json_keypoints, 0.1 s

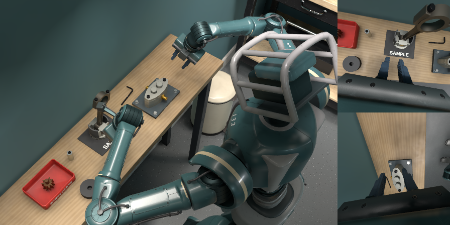R 499 -153 167, 37 4 -93, -92 -15 -37, 42. L 463 240 146, 47 1 -88, 3 -100 0, 22. Base. Camera -155 707 1320, 37 -46 -81, -74 -67 4
{"right": {"points": [455.1, -157.5, 278.3, 527.7, -148.1, 178.2, 470.4, -157.4, 155.2]}, "left": {"points": [406.3, 238.7, 251.6, 463.1, 218.7, 145.7, 462.0, 260.9, 145.6]}, "base": [0.0, 0.0, 0.000]}

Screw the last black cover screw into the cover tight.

{"right": {"points": [422.9, -180.4, 286.8, 512.4, -162.6, 199.3, 445.7, -186.8, 162.6]}, "left": {"points": [406.3, 238.7, 251.6, 463.2, 218.8, 145.7, 462.1, 261.0, 145.6]}, "base": [0.0, 0.1, 0.000]}
